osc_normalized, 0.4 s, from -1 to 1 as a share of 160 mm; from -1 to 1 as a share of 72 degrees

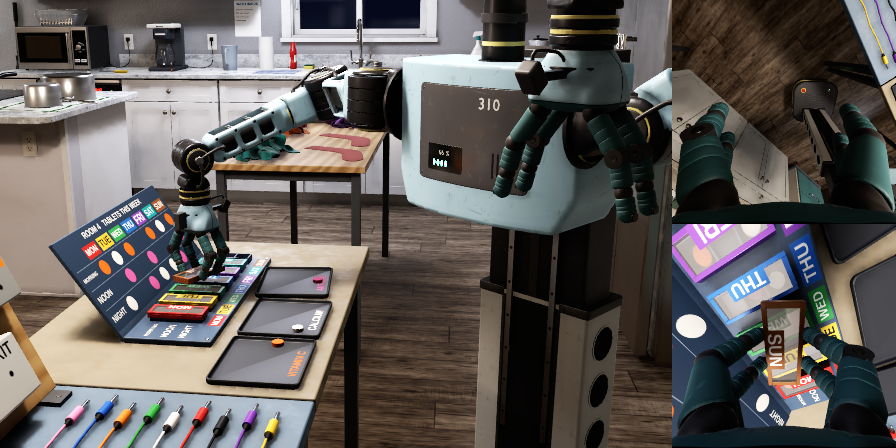R 215 -580 75, 0 1 -100, -24 97 1, 36, tips 19 -26 130, 19 26 131, -19 26 130, -19 -26 130. L 358 311 400, 0 0 -100, 0 -100 0, 112, tips 19 66 131, 19 -66 131, -19 -66 131, -19 66 131. Base. Camera 1019 708 572, -65 -72 -26, -74 67 -1

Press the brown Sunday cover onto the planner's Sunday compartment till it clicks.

[-0.443, -0.372, -0.030, -0.002, 0.001, -0.340, 0.61, 0.000, 0.000, 0.000, 0.000, 0.000, 0.000, 0.000, 0.000, 0.000, 0.000, 0.000, 0.000, -0.002, 0.000, 0.001, 0.000, 0.000, 0.000, -1.00, 0.000, 0.000, 0.000, 0.000, 0.000, 0.000, 0.000, 0.000, 0.000, 0.000, 0.000, 0.000, 0.000, 0.000, 0.000]
